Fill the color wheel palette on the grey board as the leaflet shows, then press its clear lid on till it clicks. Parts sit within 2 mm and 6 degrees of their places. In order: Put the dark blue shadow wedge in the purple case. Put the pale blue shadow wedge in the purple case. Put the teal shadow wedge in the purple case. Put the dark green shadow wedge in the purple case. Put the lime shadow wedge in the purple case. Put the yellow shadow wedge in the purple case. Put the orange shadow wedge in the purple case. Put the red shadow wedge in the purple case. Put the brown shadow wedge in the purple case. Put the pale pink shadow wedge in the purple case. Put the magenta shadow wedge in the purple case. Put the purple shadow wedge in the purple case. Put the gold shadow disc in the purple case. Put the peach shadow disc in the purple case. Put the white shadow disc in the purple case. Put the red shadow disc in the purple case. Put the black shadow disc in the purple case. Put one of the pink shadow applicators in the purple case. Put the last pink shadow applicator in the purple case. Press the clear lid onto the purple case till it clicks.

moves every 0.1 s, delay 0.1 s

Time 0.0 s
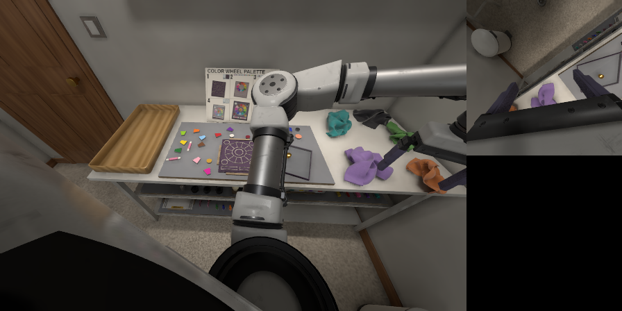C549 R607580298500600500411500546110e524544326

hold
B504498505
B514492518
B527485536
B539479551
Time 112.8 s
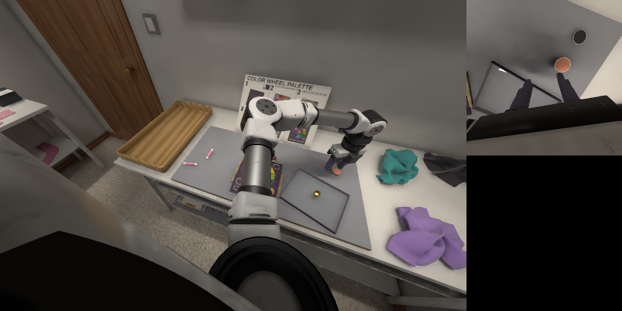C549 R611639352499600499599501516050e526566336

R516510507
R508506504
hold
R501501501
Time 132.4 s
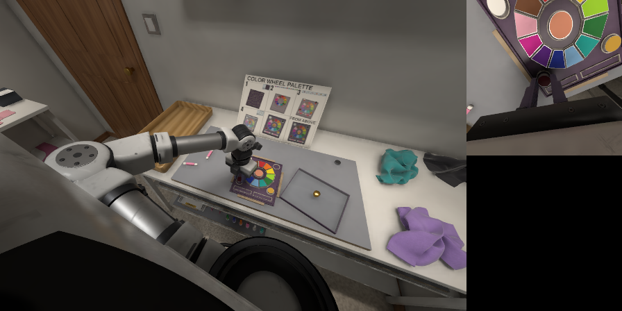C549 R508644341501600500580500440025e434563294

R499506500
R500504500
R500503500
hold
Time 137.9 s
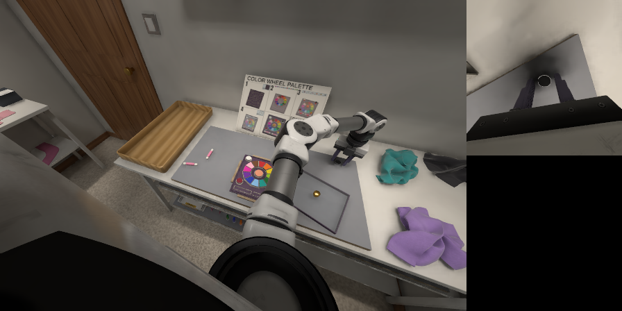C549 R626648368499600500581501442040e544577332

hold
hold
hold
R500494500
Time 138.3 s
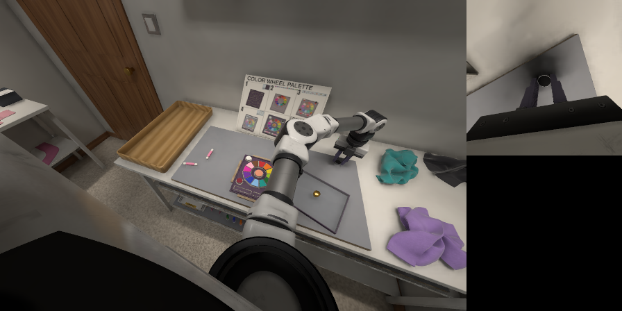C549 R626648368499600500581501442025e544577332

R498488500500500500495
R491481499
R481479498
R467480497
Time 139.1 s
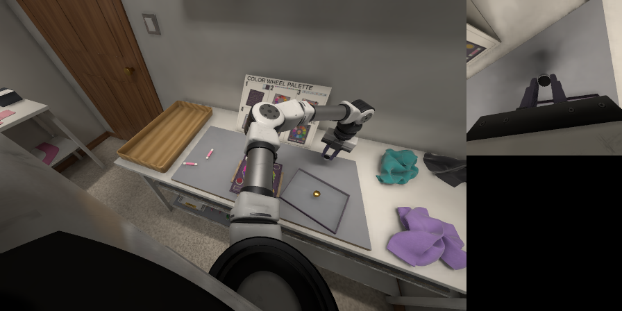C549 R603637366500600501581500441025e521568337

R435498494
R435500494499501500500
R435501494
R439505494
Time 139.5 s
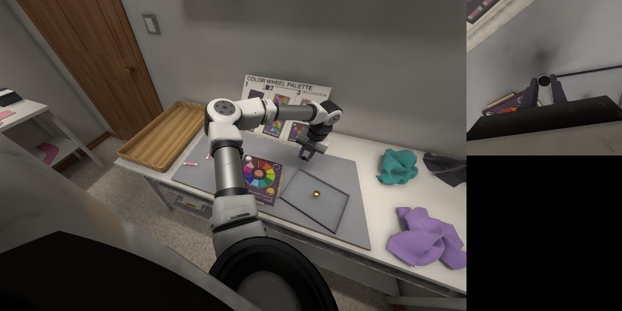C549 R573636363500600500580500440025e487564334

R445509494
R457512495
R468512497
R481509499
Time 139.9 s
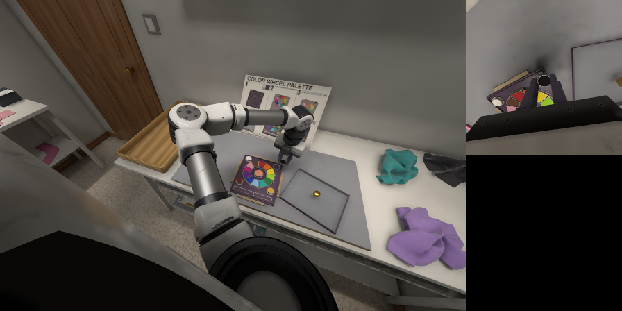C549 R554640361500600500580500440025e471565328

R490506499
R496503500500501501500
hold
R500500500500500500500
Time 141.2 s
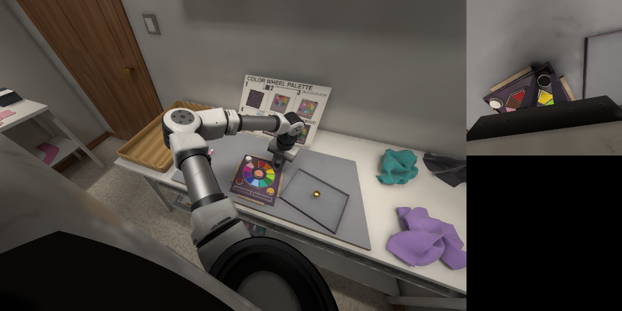C549 R551646360500600500580500440025e469567328

R500503500
hold
hold
R500501500500500500510
R500501500500500500508
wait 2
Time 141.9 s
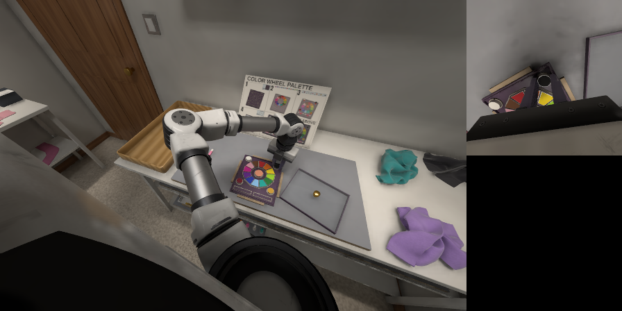C549 R551646360500600500580500440025e470567328

hold
hold
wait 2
R500494500
R499487501
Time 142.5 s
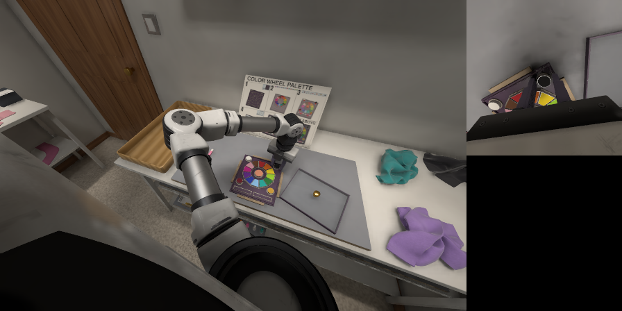C549 R551646360500600500580500440033e469567328

R492482502500499500500
R483480504500498500500
R470482508500497500500
R458486511500496500500
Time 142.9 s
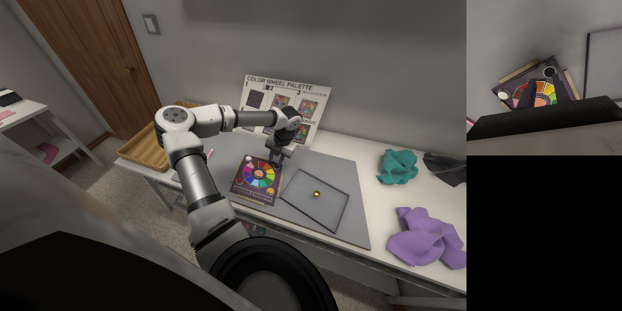C549 R547639362500600500581500441033e467564326

R449492514500495500500
R444496514500494500500
R442498515500494500500
R441499515500494500500e472504476
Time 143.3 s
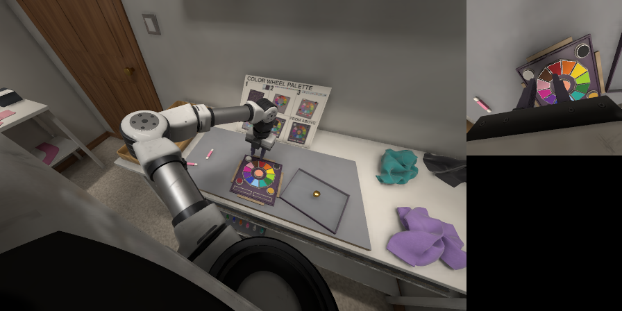C549 R522636368500600500586500449033e451561314

R441500516500494500500
R442500516500494501500
R442501516500494501500
R442503515500494500500
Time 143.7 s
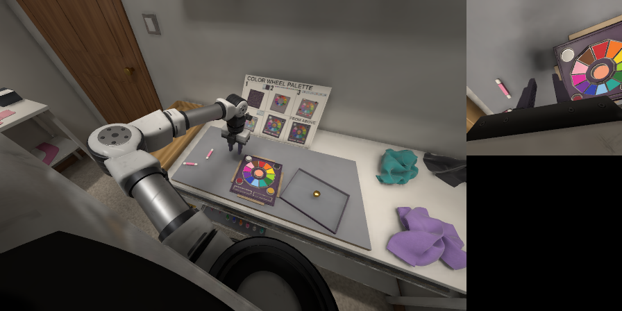C549 R501635374500600500589500455033e443563307

R445508514500494500500
R451512513500495500500
R462514510500496501500
R472513507500497501500
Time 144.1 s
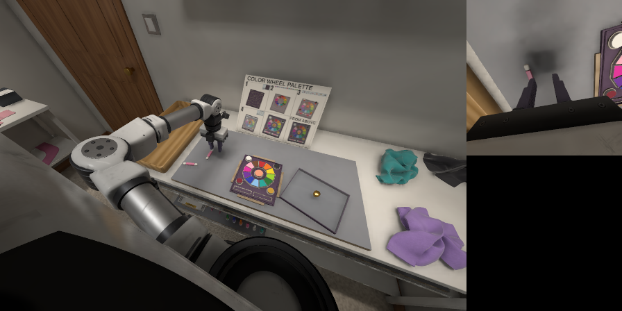C549 R479639380500600500593499462033e438565301

R483509504
R491505503
hold
hold
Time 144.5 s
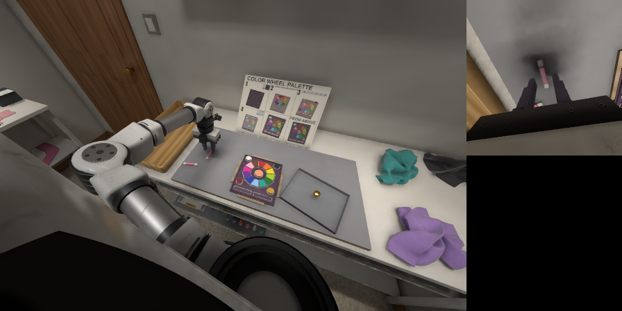C549 R472643381500600500593500464033e436568300

R500500500
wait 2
R500505500500499500493
R500509500
R500511500
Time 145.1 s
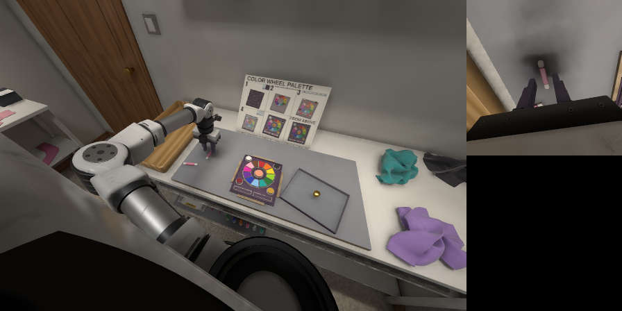C549 R472644381500600500594500465033e436568300

R500510500
R500508500
R500506500
hold
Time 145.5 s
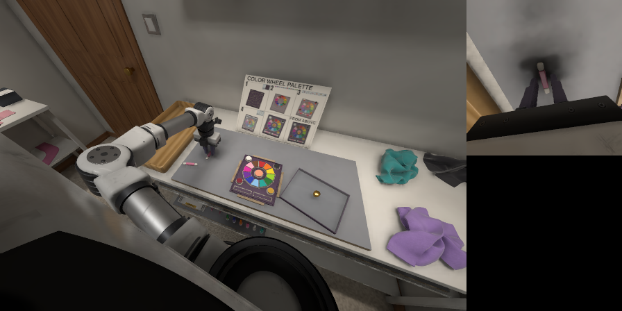C549 R472648381500600500594500465026e436570300

R500501500
hold
hold
R500500500500500500483
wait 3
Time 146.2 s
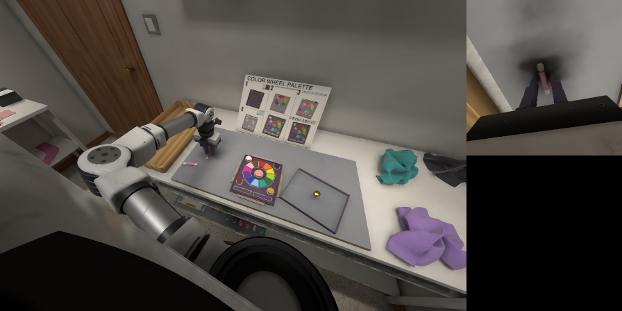C549 R472648381500600500594500465023e436571300

hold
hold
R500497500
R500491500500500500496
R503485496500504500500
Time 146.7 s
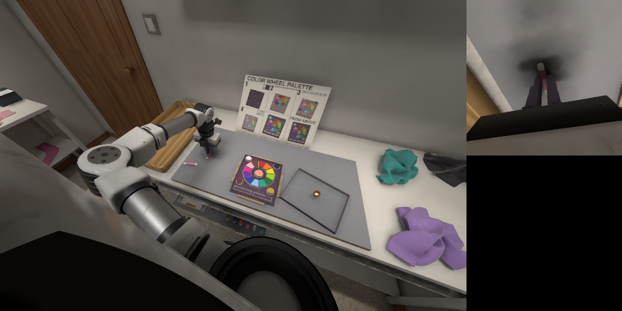C549 R472647381500600500594500465011e436570300

R508480489500510500500
R517480478500519500500
R526484466500529500500
R533489456499539500500
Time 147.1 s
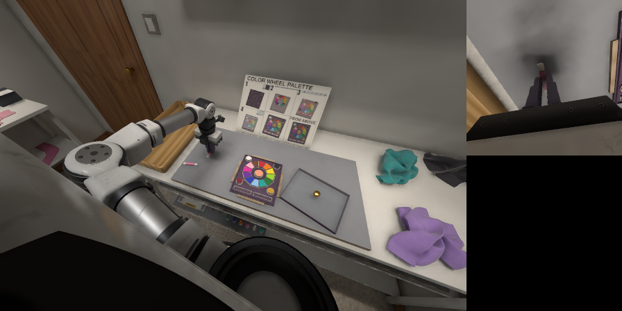C549 R476641377500600500588501452011e435566297

R538493450499545500500
R541497446499547499500e492501486
R543499445499548499500
R541502447499547500500
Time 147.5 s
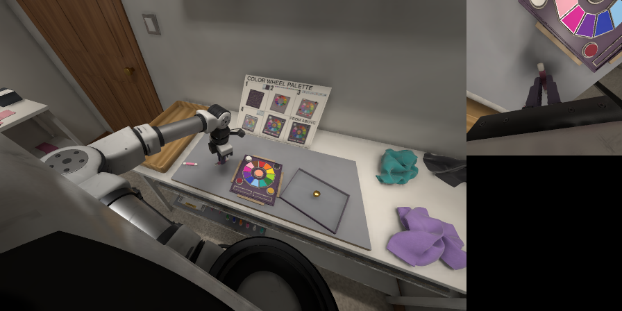C549 R491637357500600501544501410011e431563290

R538505451499544500500
R532508459499537500500
R525511468499528500500
R517511478499519499500
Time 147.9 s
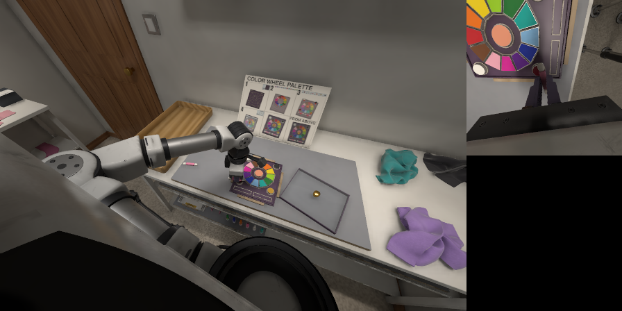C549 R508639335499600501479500402011e431564290

R510508488500511499500
R504504495500505500500
hold
hold
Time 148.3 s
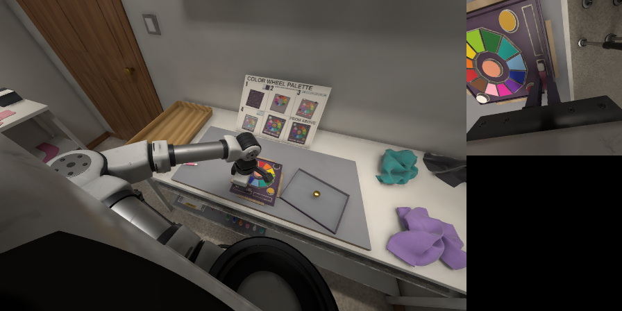C549 R511642330500600500465500406011e432566291

hold
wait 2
R500503500
R499507500
R499509500
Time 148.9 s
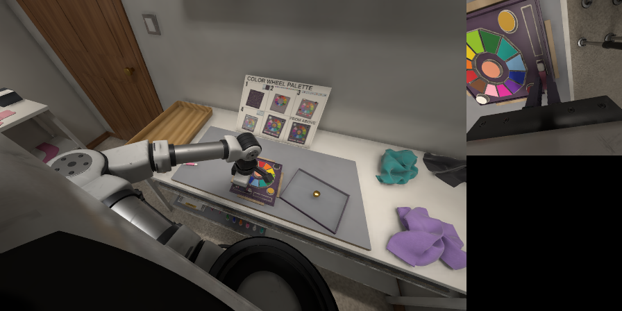C549 R511643330500600500465500406011e432566291

R499508501
R500506500
R500505500
hold
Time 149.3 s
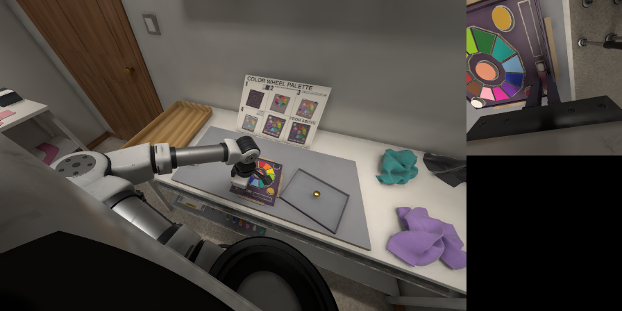C549 R511646330500600500465500406011e432567292

hold
hold
R500501500500499500510
R500501500500499500508
R500501500500500500500
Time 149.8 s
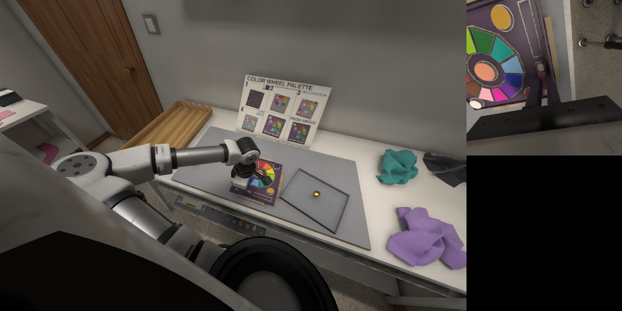C549 R511647330500600500465500406011e432568292

hold
hold
hold
hold
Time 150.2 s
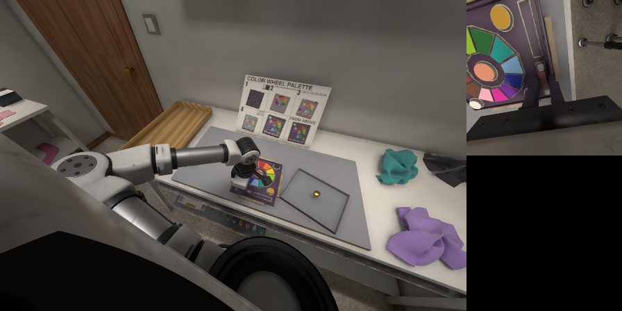C549 R511647330500600500465500406019e432568292

hold
R500494500500500500507
R499487501
R493482504500499500500
R485481509500498500500
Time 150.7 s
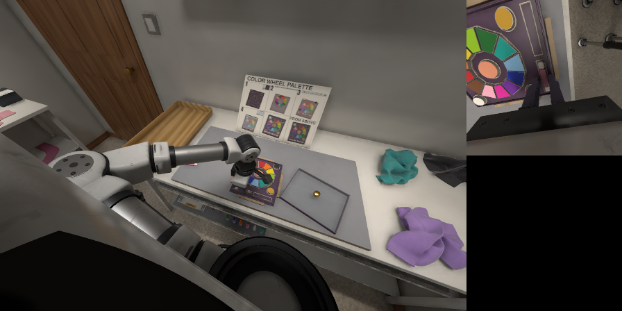C549 R511643331500600500465500406019e431567291

R473484516500497500500
R462488522500496500500
R454493526500495500500
R449496529500494500500
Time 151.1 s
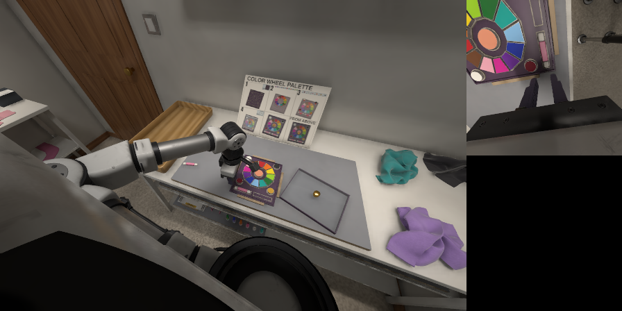C549 R498637338500600500470500405026e428563284

R448499530500494500500e493508485
R447500530500494500500
R447501530500494500500
R448502530500494501500
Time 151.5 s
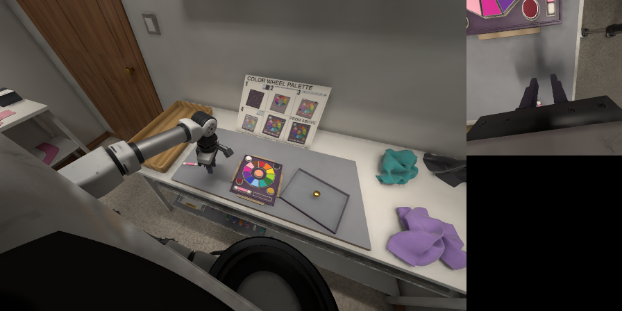C549 R476637350501600500478500402026e425566277

R451505528501494501500
R456509526501495501500
R465512521500496500500
R475513515500497500500
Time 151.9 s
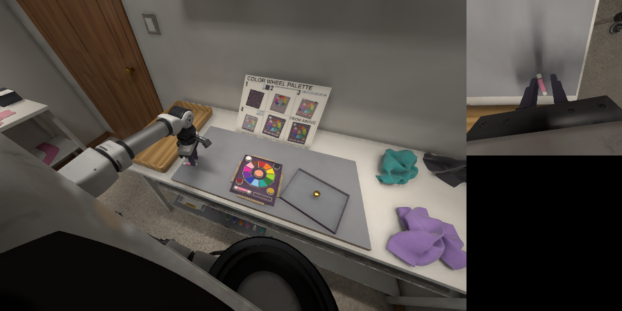C549 R455640362501600500487500401026e425569278

R486510509
R493505505501499501500
R497502502
hold
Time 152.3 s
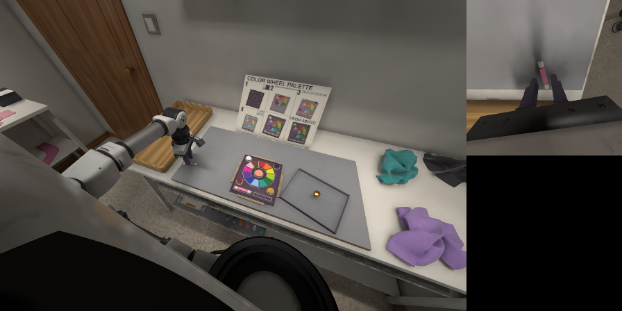C549 R451643365500600500488500401026e425571279

hold
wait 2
R500505500
R500509500
R501511500
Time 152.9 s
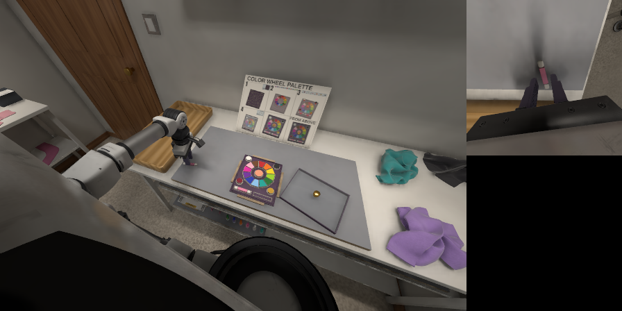C549 R451644365500600500488500401026e425571279

R500509501
R500508500
R500506500
hold
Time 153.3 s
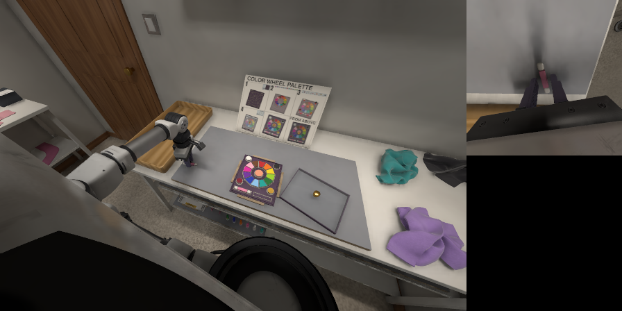C549 R451648365500600500488500401026e425573279

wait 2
R500501500500500500482
hold
R500500500
hold
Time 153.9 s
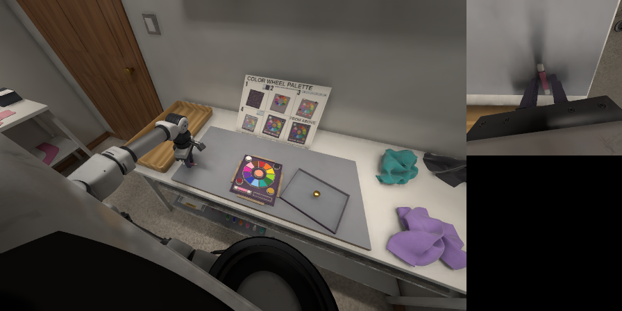C549 R451648365500600500488500401026e425574279

hold
hold
R500497500500500500497
R500491500500500500497
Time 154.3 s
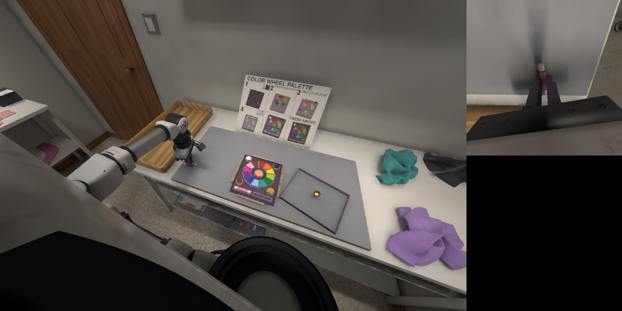C549 R451648365500600500488500401011e425574279

R504484498500500500497
R512479494500501500497
R524478487500502500504
R536481480500503500500
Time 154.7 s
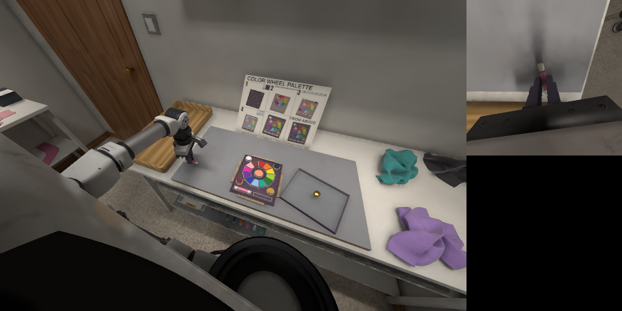C549 R456640362500600501487501401011e425569278

R547486475499504500500
R555491472499505500500
R559494470500505500500
R559496469500506499500
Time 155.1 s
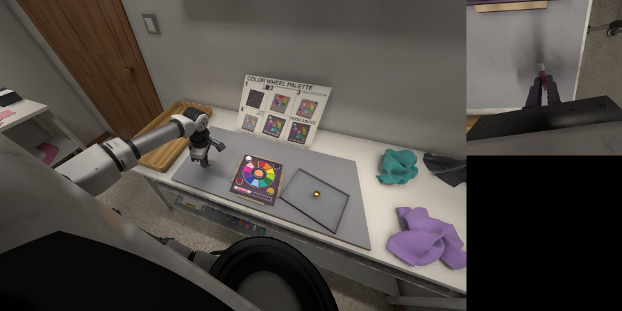C549 R474636353499600500482500402011e425565277

R559499468499506499500
R560500469499505499500
R560500469500505500500e512500527
R560501469500505500500e515501532
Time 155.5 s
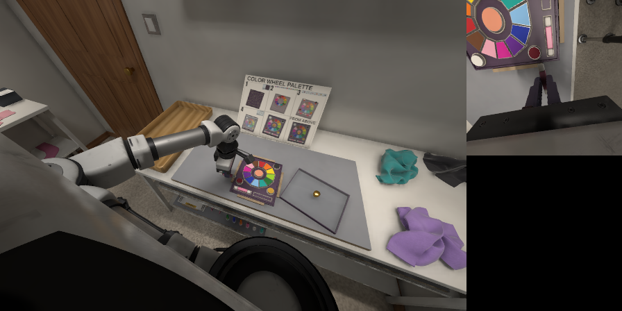C549 R502635338499600500473500404011e430562286

R557505470499505499500e520500536
R553509472499505499500e524501538
R545512476500504499500
R534514482500503499500
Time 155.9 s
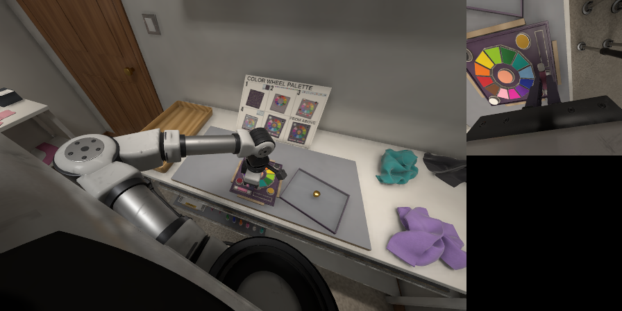C549 R524638326500600500467500406011e439562301

R523511488500502500500
R513507493
R506504498500501500500
hold
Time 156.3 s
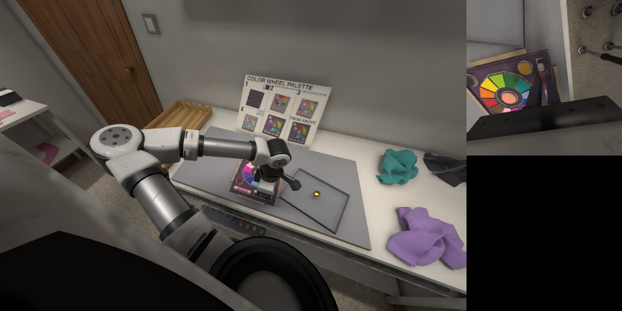C549 R525638319499600500464500407011e438560305

R500500500
hold
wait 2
R500504500
R500508500500499500500
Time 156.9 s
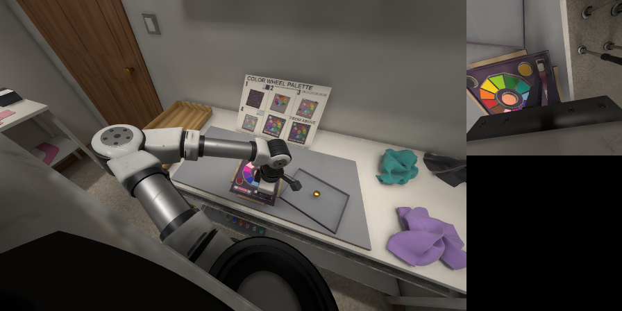C549 R531642323500600500465500406011e444564307

R500509500
R500508501
R500506500
R500505500
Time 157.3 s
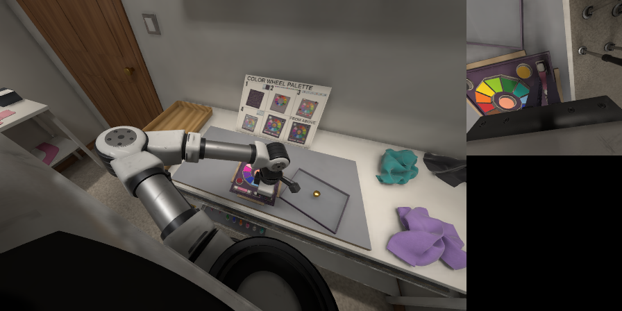C549 R531645323500600500465500406011e444565308

hold
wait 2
R500501500500500500510
R500501500500500500508
hold
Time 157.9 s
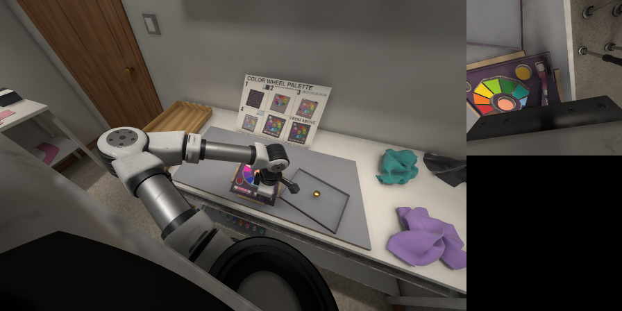C549 R531646323500600500465500406011e444566308

hold
hold
hold
hold
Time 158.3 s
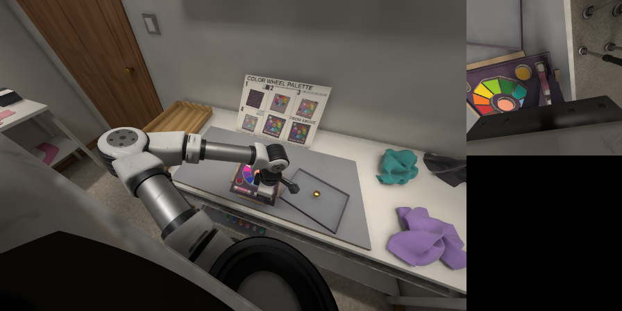C549 R531646323500600500465500406019e444566308

hold
R500493500500500500519
R501487500
R507482500
R516481500500499500500
